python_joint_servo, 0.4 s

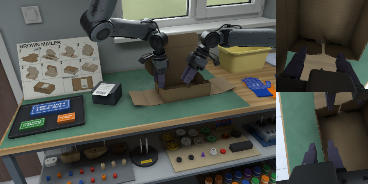R joints -14 6 -20 100 -64 -58 -9, 246 12 912, -3 50 -87, 100 5 0, 26. L joints 24 28 -63 91 -72 -54 43, 314 124 879, 0 1 -100, -100 -6 0, 65. Torso joints 647. Base. Camera -637 348 1376, 87 -10 -49, -15 -99 -6
right.servo_j([-0.252, 0.097, -0.348, 1.744, -1.120, -1.010, -0.164])
right.gripper.move(0.026)
left.servo_j([0.412, 0.492, -1.091, 1.594, -1.265, -0.951, 0.748])
left.gripper.move(0.065)
torso.move(0.647)
base.move(0.000, 0.000, 0.000)

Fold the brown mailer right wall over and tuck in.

right.servo_j([-0.301, 0.079, -0.095, 1.856, -1.319, -1.108, 0.257])
right.gripper.move(0.000)
left.servo_j([0.413, 0.487, -1.093, 1.566, -1.259, -0.939, 0.734])
left.gripper.move(0.066)
torso.move(0.645)
